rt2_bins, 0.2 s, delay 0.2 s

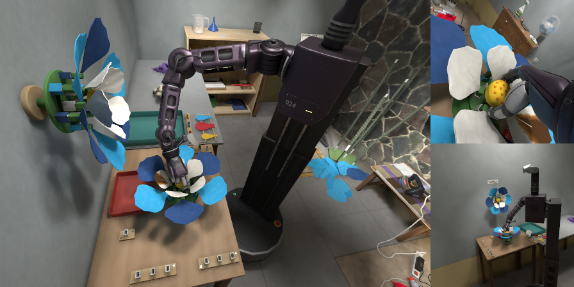R 422 -262 145, 0 -1 -100, 33 94 -1, 60, tips 13 3 104, 20 76 105, 5 76 105, -8 34 55, -18 33 50. Base. Camera 742 70 809, -61 -37 -70, -60 80 10

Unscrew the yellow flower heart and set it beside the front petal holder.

0 128 128 128 129 129 45 62 128 128 128 128 128 128 128 128 128 128 128 128 128 128 128 128 128 128
